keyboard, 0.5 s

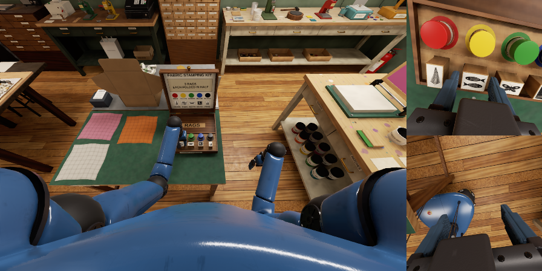R 327 774 267, 0 100 0, 100 0 3, 92. L -149 786 429, 0 100 0, 100 0 1, 53. Base. Head 0 58. Camera 1657, 0 85 53, 100 0 0

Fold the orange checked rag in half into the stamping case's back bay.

R> a35 r24 w55 q15 x15 L> d5 r41 w18 e12
